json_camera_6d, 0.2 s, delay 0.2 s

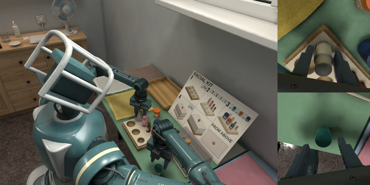R 88 302 849, -1 81 59, 82 34 -46, 51. L 9 132 1116, -1 81 59, 88 29 -38, 39. Base. Camera 823, 1 -81 -59
{"right": {"position": [0.088, 0.302, 0.849], "rotation": [0.576, -0.474, 0.666, 0.817, 0.344, -0.463], "gripper": 0.051}, "left": {"position": [0.009, 0.132, 1.116], "rotation": [0.478, -0.513, 0.713, 0.878, 0.290, -0.380], "gripper": 0.039}, "base": [0.000, 0.000, 0.000]}

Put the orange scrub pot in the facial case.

{"right": {"position": [0.088, 0.302, 0.849], "rotation": [0.576, -0.474, 0.666, 0.817, 0.344, -0.463], "gripper": 0.051}, "left": {"position": [0.009, 0.120, 1.107], "rotation": [0.478, -0.513, 0.712, 0.878, 0.290, -0.380], "gripper": 0.040}, "base": [0.000, 0.000, 0.000]}
